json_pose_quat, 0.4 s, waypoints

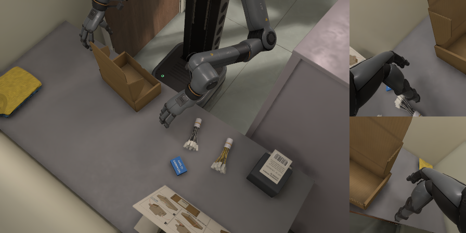R 504 -169 142, 1 9 -100, 99 -16 0, 96, tips 17 -13 122, 29 102 125, 6 107 125, -18 107 121. L 593 297 134, -3 -9 -100, -95 33 0, 90, tips 17 8 123, 28 -97 126, 6 -101 125, -17 -101 121. Base. Camera 1022 601 1146, -37 -26 -89, -59 81 1
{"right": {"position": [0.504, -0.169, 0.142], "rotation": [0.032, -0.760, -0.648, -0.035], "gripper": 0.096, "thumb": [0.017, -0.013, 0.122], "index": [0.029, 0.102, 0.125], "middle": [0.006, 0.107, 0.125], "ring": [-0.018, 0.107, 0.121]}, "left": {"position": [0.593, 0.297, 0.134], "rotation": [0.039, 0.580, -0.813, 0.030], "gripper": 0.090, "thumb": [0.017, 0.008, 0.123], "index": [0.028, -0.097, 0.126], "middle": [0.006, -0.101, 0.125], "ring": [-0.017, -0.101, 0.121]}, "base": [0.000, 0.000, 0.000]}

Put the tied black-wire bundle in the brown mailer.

{"right": {"thumb": [0.017, -0.012, 0.122], "index": [0.029, 0.107, 0.123]}, "left": {"position": [0.591, 0.326, 0.117], "rotation": [0.036, 0.465, -0.884, 0.024], "gripper": 0.073, "thumb": [0.017, -0.003, 0.124], "index": [0.028, -0.091, 0.124], "middle": [0.006, -0.092, 0.125], "ring": [-0.017, -0.090, 0.121]}}
